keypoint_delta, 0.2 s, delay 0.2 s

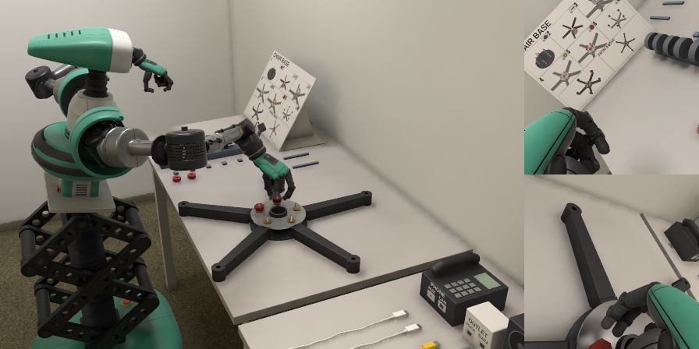R 22 878 1562, 0 100 1, 91 0 -41, 35, tips 15 22 125, 24 72 125, 7 72 125, -10 40 66, -21 39 59. L -425 772 2196, 1 100 1, -99 1 -12, 21, tips 17 -22 107, 17 -72 108, 7 -44 75, -9 -40 66, -22 -39 60. Base. Camera 954, -1 46 89, 100 3 0

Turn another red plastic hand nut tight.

R500497499496500452503499548t500500500r500500500l500500500 L500500500499499500499499500t499499500i500501500m499500500r500501500l500500499 B500500500
